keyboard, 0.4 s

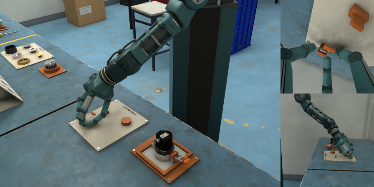R -206 525 669, -47 79 -39, 64 0 -76, 26, tips 0 -36 152, 12 7 153, -12 7 152. Base. Camera 555, -3 54 84, 100 5 0

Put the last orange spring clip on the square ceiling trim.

> x11 thumb 0 9 1 index -6 -2 -1 middle 4 -2 0
